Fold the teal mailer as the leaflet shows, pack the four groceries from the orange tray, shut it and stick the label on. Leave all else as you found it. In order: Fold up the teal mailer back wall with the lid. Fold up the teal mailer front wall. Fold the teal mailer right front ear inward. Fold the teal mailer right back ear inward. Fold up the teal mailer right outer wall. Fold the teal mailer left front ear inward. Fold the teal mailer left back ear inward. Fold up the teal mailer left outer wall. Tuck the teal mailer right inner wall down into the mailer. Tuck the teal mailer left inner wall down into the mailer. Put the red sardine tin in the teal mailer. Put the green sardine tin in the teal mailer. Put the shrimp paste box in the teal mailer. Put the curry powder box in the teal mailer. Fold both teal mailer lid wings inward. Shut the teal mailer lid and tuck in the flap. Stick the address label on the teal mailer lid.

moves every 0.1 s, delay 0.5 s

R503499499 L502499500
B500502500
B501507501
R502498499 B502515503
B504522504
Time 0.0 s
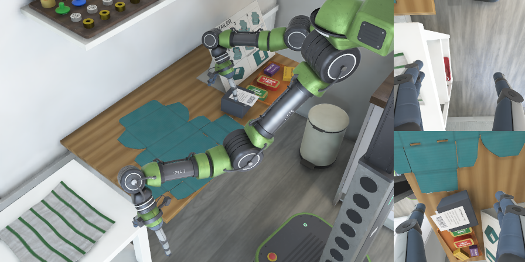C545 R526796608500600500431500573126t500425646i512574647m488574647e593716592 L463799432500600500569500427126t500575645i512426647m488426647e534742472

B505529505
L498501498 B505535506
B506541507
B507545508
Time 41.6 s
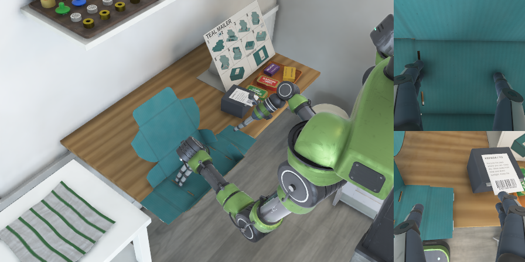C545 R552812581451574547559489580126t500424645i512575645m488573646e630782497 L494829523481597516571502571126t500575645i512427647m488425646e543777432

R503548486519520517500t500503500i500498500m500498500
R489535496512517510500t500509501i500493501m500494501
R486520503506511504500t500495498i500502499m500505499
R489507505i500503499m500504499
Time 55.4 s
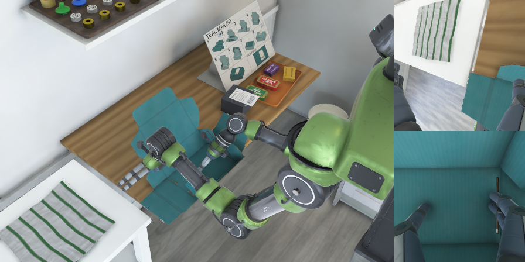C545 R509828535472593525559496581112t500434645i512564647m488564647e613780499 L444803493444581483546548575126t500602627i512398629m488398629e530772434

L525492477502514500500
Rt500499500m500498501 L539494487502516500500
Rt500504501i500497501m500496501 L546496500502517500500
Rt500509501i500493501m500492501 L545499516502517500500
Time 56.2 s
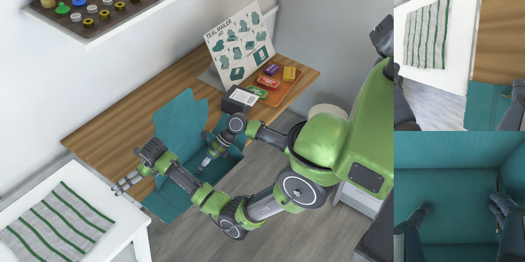C545 R509828535471593525558497581112t500435646i512564647m488565647e613780499 L443811491443582494557545569126t500602628i512398629m488398629e531773431

Rt500504501i500505499m500494502 L507519533501502499500
Rt500502501i500505499m500495501 L502518527t500500499
Ri500504499 L500514519
Rt500501501i500503500m500497501 L499508511
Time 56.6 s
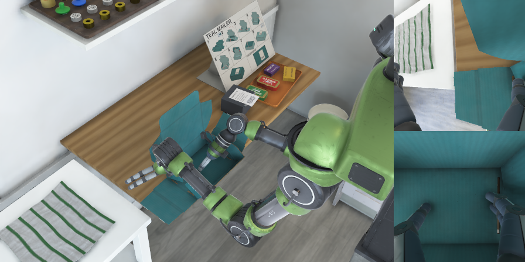C545 R509828535471593524558497581107t500436646i512556648m488566646e613780499 L456811499443582506569543558126t500602628i512398629m488398629e538776428

L500499499t500500499
Ri500502499 L500487482
Rt500501500m500498501 L497478466499499501500t500503497
L491475456498496501500t500505495
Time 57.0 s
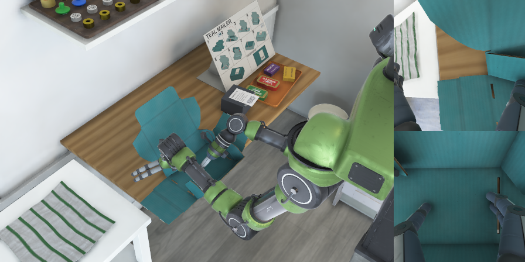C545 R509828535471592525558497581108t500436645i512559648m488565646e613780499 L459817511445583510572542556126t500604626i512398629m488398629e536774433

Ri500501500 L484480454497492501500t500506495
L475487459497488501500t500504497
Rt500500501 L474494469498487501500
L481497482t500501499
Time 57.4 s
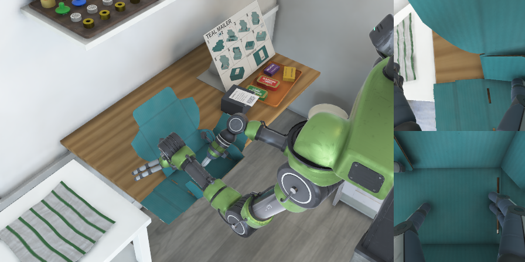C545 R509828535471592525558497581110t500435646i512562647m488565646e614780499 L459818511445583510572541556126t500600629i512398629m488398629e536774434

L491499492499495500500
hold
hold
L500500500
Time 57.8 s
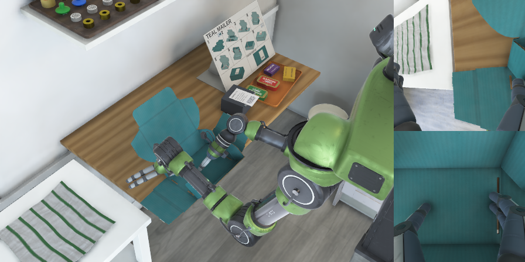C545 R509828535471592525558497581111t500436645i512563647m488565646e613780499 L455811496443582504567543560126t500602627i512398629m488398629e537776428

hold
L500499500t500497502i500503502m500503502
L500491500t500488509i500512508m500512508
L501482499t500487509i500513508m500513508
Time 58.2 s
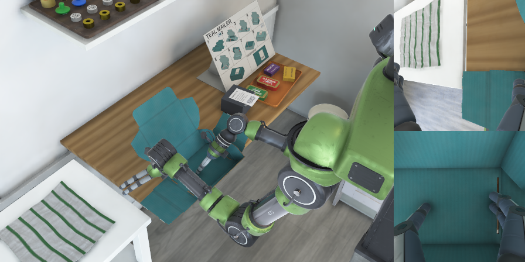C545 R509828535471592525558497581111t500435646i512563647m488565646e614780499 L450810492443582499562544565126t500602627i512398629m488398629e535776428

L506486485509502500500t500488508i500512508m500512508
L512498467520504500500t500491506i500510506m500510506
L518511451529506499500t500488508i500513508m500513508
L521515445534507499500t500489507i500513508m500513508
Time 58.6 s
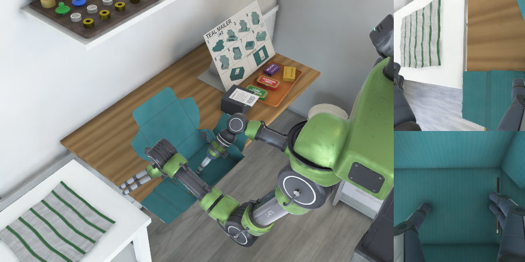C545 R509828535471592525558497581111t500435646i512563647m488565646e614780499 L450810492443582498562544565126t500600629i512400630m488400630e535776428

L523517444535507500500t500488506i500511506m500511506
L523518445535506501500t500488503i500511504m500511504
L527527447531501507500t500489501i500511501m500511501
L531538450527496514500t500495500i500506500m500506500
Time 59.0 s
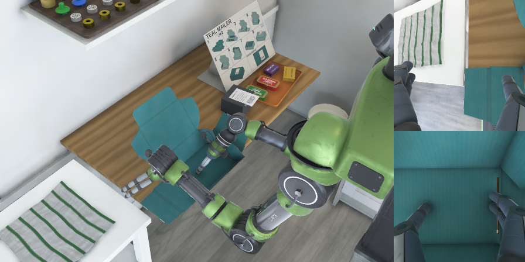C545 R509828535471592524558497581111t500435646i512563647m488565646e613780499 L452807486444582511564535568126t500586639i512414639m488414639e539778423

L535547453523491520500t500496500i500505500m500504500
L536551456520488523500t500497501
L528552474518484523500t500489502i500508502m500508502
L516550496515480522500t500498500i500502500m500502500
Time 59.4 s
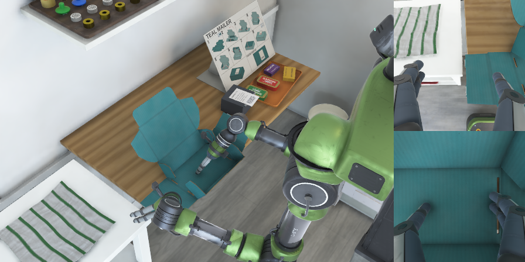C545 R509828535471592525558497581111t500436646i512563647m488565646e613780499 L460813467446570547570506571126t500571646i512428647m488428647e557783407

L503539511509482515500t500492501i500507501m500507501
L494523515503487508500t500504499i500498499m500498499
L491509512t500504499
hold
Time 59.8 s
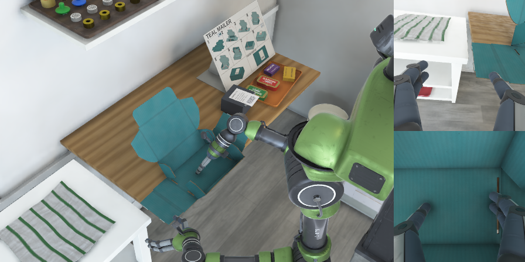C545 R509828535471592525558497581111t500436646i512563647m488565646e613780499 L471828452429541557562500578114t500566646i512435647m488434647e580781404

hold
hold
hold
hold
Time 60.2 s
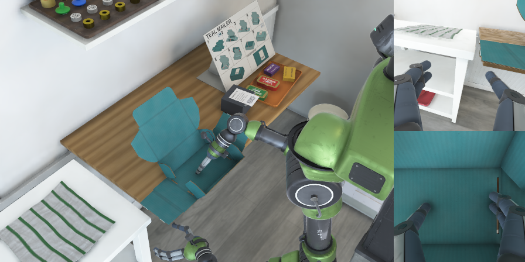C545 R509828535471592525558497581111t500435646i512563647m488565646e613780499 L472839454414522545547500589105t500561647i512439647m488438647e584780402

hold
L499500501
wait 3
L499490503t500494500i500507500m500507500
L498480505501500499500t500488500i500512500m500512500
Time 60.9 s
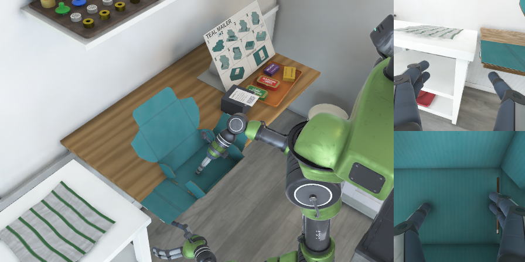C545 R509828535471592525558497581111t500435646i512563647m488565646e613780499 L471839455413522545546500589112t500565646i512437647m488436647e583781402

L499474506505500496500i500512500m500512500
L500474507509501492500t500489500i500512500m500512500
L501472509510503487500t500489500i500512500m500512500
L503470512509506482500t500488500i500512500m500512500
L506467516508508480500t500489500i500512500m500512500
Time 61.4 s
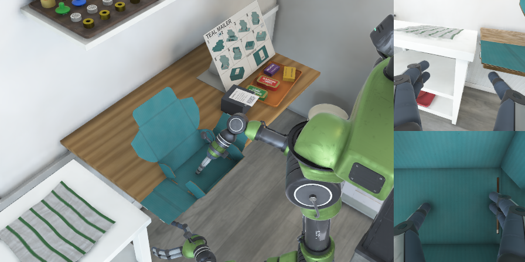C545 R509828535471592525558497581111t500435646i512563647m488565646e613780499 L470838455413522545546500589110t500564646i512438647m488437647e583781402

L508465521508510479500t500488500i500512500m500512500
L512466526508511479500t500488500i500512500m500512500
L516467531509512480500t500497500i500502500m500502500
L521471535509512481500t500488497i500510498m500510498
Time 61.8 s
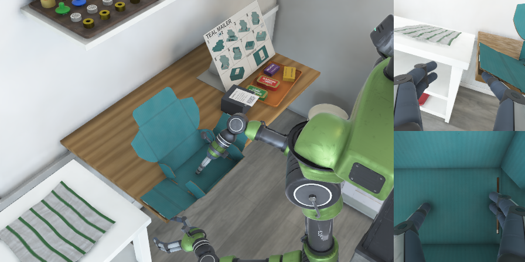C545 R509828535471592525558497581111t500435646i512563647m488565646e613780499 L470830458416526547546490588080t500550646i512453647m488452647e585780401

L524474538509513481500t500477493i500518496m500518496
L527479540509513482500t500470489i500525493m500525493
L529483542508513483500t500479492i500519495m500519495
L530488541504512485500t500519506i500489503m500490503
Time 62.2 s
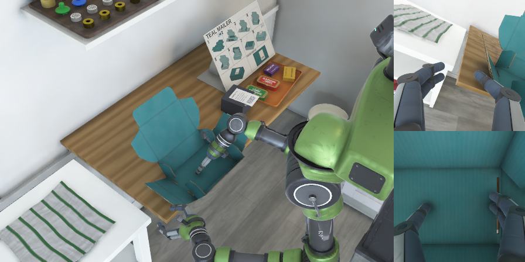C545 R509828535471592525558497581111t500435646i512563647m488565646e613780499 L473819464429539559551470581052t500535646i512467647m488466647e585780401

L530492540499510489500t500531510
L527497535497506493500t500534510
L524501529498503497500t500522504
L518502520t500514502
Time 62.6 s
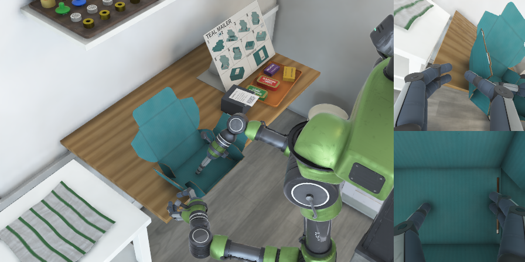C545 R509828535471592525558497581111t500435646i512563647m488565646e613780499 L482810477449546572553451569013t500513640i512483643m488482643e582781399

L510500511t500507500
L492496492t500502499m500499500
L475494472t500498499
L461499456t500495499
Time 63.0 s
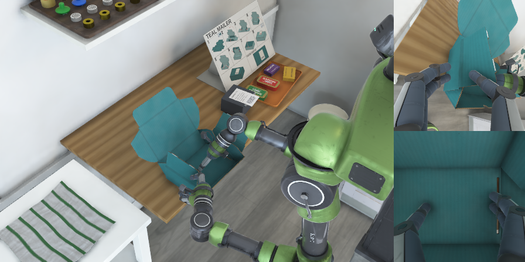C545 R509828535471592525558497581111t500435646i512563647m488565646e613780499 L492806490465551578553442562039t500531646i512475646m488475646e579781397

L456509450t500493499
L456524449t500492499
L457533450498500501500t500492499
L460522450492501504500
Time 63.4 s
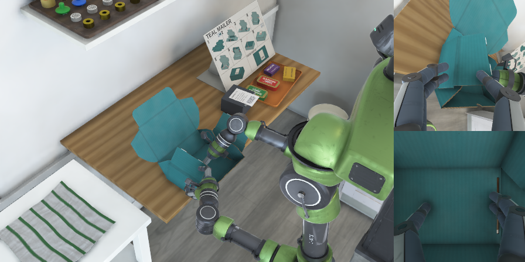C545 R509828535471592525558497581111t500435646i512563647m488565646e613780499 L496806494466552578553441562053t500542647i512472646m488473646e579781396

L463502452486502507500t500496500
L473476467480502510500
L485457487477502512500
L497446514475501514500
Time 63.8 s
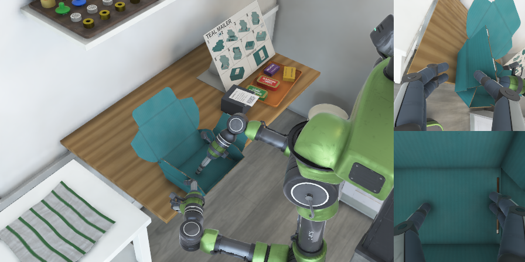C545 R509828535471592525558497581111t500435646i512563647m488565646e613780499 L482808479466552579553441561046t500535646i512472646m488472646e575782402

L504445531476501514500
L505460529483500510500
L503478517
hold
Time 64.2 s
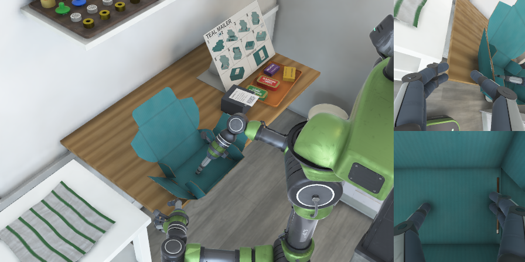C545 R509828535471592525558497581111t500436646i512563647m488565646e613780499 L470811463464559573558453567040t500529645i512472646m488472646e566783405

hold
hold
hold
hold
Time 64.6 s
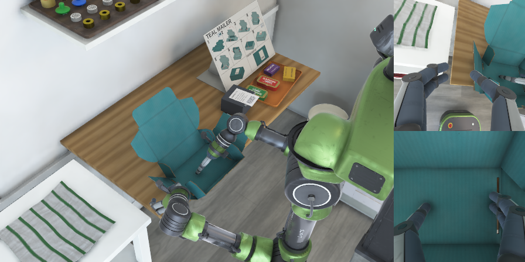C545 R509828535471592525558497581111t500435646i512563647m488565646e613780499 L469794469455570555564482575040t500529646i512472646m488472646e563783405

hold
hold
hold
R502503500 L499500513495500498500
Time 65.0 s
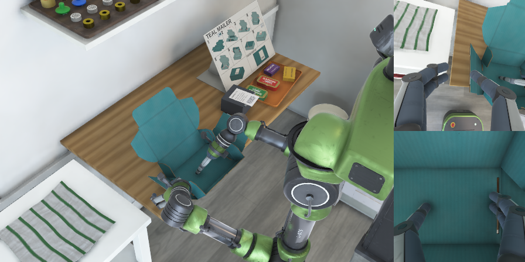C545 R509828535471592525558497581111t500435646i512563647m488565646e613780499 L470793470454571554564484576040t500529646i512472646m488472646e563783405

R499498502 L498500526491500495500
R487498509500503498500m500499501 L497499536488499494500
R473498517499507498500 L497498539488499493500
R462499522499509499500t500501500 L498497539488499493500
R460499523499510499500t500500499i500501500 L498497538488499493500
R465499522 L498497538488499493500
R473499520 L498497538488499493500
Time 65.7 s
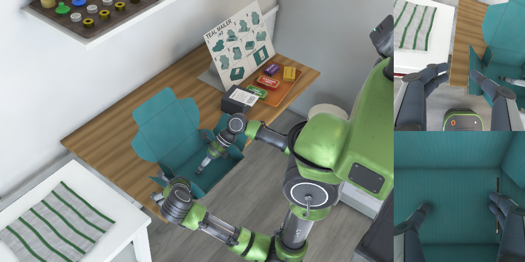C545 R509828535471593525558497581111t500435646i512563647m488564646e613780499 L469793474455574550563486576040t500529646i512472646m488472646e560783406

R478499518 L499497538488499493500
R480499518 L499497539488499493500
R481499518t500500501 L499499539488499494500
R484499515 L498501538488499494500
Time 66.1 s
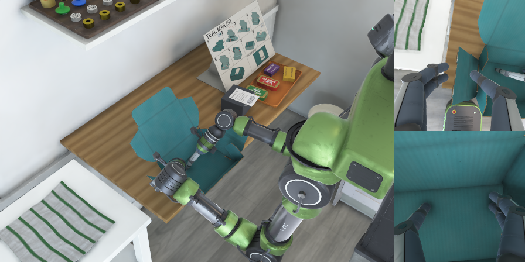C545 R498828542475593526565497576111t500435646i512563647m488564647e602776505 L468793487462584538561492579040t500529646i512472646m488472646e548781413

R504498502500497501500 L498507535490499495500
R526496486501493501500 L498514531493499496500
R543495476502490501500 L499522526496500498500
R546494474502490502500 L501525520
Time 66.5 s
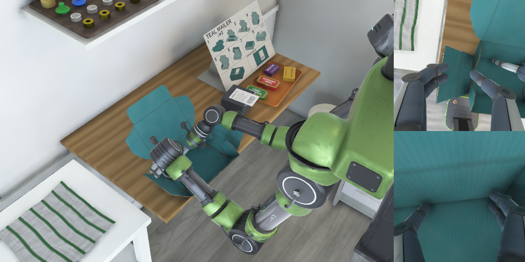C545 R489828548476594526567496574112t500435645i512564647m488564647e592770510 L467792499469592525560499580040t500529646i512472646m488472646e537777424

R533496482501493501500 L502520512
R517498491
hold
hold
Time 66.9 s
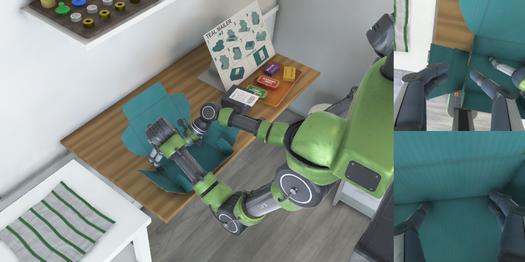C545 R488828551475593526565497576112t500435646i512564647m488564647e592770511 L466795512475596513559505581040t500529646i512472646m488472646e530771436

hold
L501499499
hold
hold
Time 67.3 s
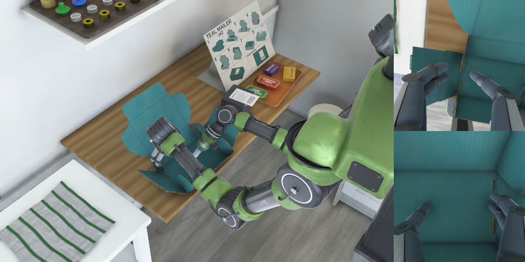C545 R500826544471592525558496581112t500435646i512564647m488564647e603776505 L466802517475596511559506580040t500529646i512472646m488472646e529770439

R502499499 L502498498
hold
hold
L501498499
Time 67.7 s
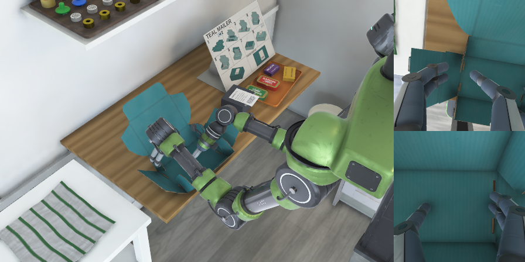C545 R500826544472593525558496581112t500435646i512564647m488564647e603776505 L465802517475596511559506580040t500529646i512472646m488472646e529770438

R501499499
hold
hold
R501473499t500504500i500495500m500496500 L500506505499500498500t500495500i500504500m500504500
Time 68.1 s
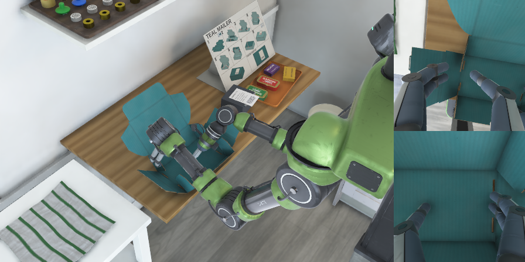C545 R500826544472593525558496581112t500435646i512564647m488564647e604776505 L466802517475596511559506580040t500529646i512472646m488472646e529770438

R503448497501501501500t500511500i500488500m500489500 L499512510498501497500
R516441488505503506500i500488500m500489500 L497517512t500495500i500504500m500504500
R534454475509507511500t500510500i500488500m500489500 L495520511t500495500i500504500m500504500
R552474461512510516500t500510500i500488500m500489500 L494521508t500495500i500504500m500504500
